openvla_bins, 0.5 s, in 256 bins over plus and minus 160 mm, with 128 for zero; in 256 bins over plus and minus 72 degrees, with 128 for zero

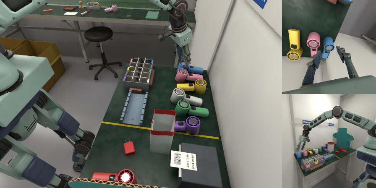R 219 -188 832, 32 50 81, -38 -71 59, 62. Base. Camera 1362, -1 -71 -71

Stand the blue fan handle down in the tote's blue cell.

130 131 133 128 128 128 114 128 128 128
